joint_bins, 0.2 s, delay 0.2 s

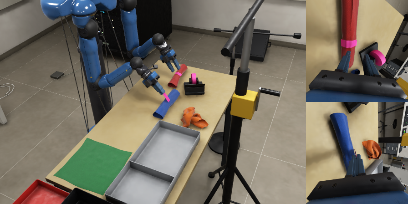R joints -15 -8 135 -11 -83 102, 489 -148 98, 71 0 -71, 71 0 71, 1. L joints -19 -5 137 -10 -101 -76, 450 130 89, 53 0 -85, 85 0 53, 40. Torso joints 655. Base. Camera 1190 -1476 1165, -40 69 -60, 89 46 -6

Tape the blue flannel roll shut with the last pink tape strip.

127 125 128 127 133 129 0 128 128 128 128 128 128 109 128 128 128 128
